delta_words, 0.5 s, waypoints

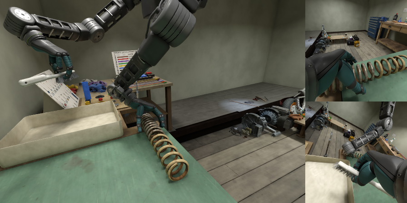R -359 78 575, 0 100 0, 99 0 -16, 12, tips 15 32 124, 24 59 125, 6 59 125, -10 43 56. L -27 311 536, 17 83 -54, -95 0 -31, 85, tips 15 3 124, 21 -97 125, 4 -97 125, -12 -98 122. Base. Camera 1182, -2 35 94, 100 7 0

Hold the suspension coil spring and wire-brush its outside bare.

R right 0 tipaway 0 close 12t502520493i498489496m499490495r500500500 L right 1 down 19 tipaway 0 open 1t500500500i500500500m500500500r500500500 B500500500
